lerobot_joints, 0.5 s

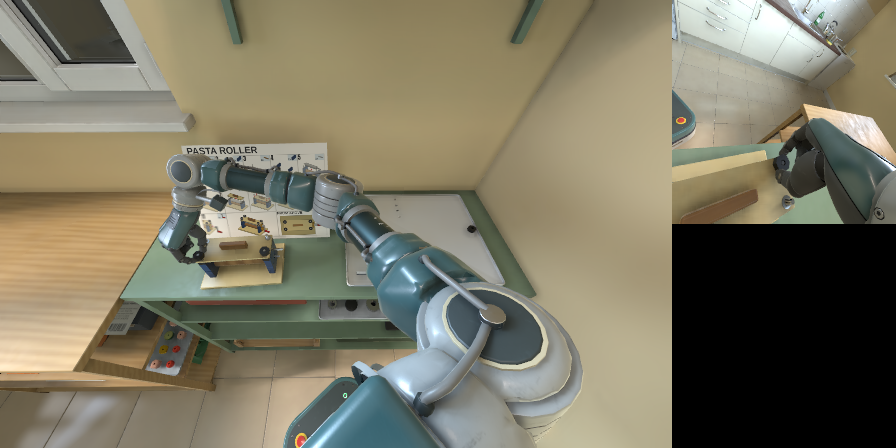R joints 69 19 -67 67 98 -80 -64, 579 31 121, 0 -2 -100, -26 97 -2, 7, tips 10 32 123, 16 63 125, 7 44 64, -10 41 57, -22 41 51. Torso joints 721. Base. Head -39 50. Camera 115 -52 618, 50 -40 -77, -63 -78 0
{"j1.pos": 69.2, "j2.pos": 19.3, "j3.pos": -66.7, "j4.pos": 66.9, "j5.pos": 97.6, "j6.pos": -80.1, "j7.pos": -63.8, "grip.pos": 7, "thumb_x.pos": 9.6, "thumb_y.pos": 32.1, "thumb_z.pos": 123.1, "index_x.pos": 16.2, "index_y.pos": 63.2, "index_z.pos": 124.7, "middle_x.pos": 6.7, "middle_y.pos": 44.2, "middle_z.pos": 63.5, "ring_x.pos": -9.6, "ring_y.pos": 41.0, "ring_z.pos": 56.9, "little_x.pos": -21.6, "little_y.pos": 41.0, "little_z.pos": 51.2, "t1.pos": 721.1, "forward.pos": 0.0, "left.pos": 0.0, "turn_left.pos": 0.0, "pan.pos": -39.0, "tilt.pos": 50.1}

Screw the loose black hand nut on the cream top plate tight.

{"j1.pos": 66.7, "j2.pos": 25.1, "j3.pos": -67.0, "j4.pos": 79.2, "j5.pos": 88.1, "j6.pos": -68.4, "j7.pos": -38.3, "grip.pos": 0, "thumb_x.pos": 22.5, "thumb_y.pos": 73.4, "thumb_z.pos": 100.9, "index_x.pos": 23.8, "index_y.pos": 22.7, "index_z.pos": 101.5, "middle_x.pos": 6.7, "middle_y.pos": 44.7, "middle_z.pos": 62.9, "ring_x.pos": -10.6, "ring_y.pos": 42.6, "ring_z.pos": 55.9, "little_x.pos": -21.3, "little_y.pos": 41.0, "little_z.pos": 51.0, "t1.pos": 721.0, "forward.pos": -0.1, "left.pos": 0.0, "turn_left.pos": 0.0, "pan.pos": -38.9, "tilt.pos": 50.1}
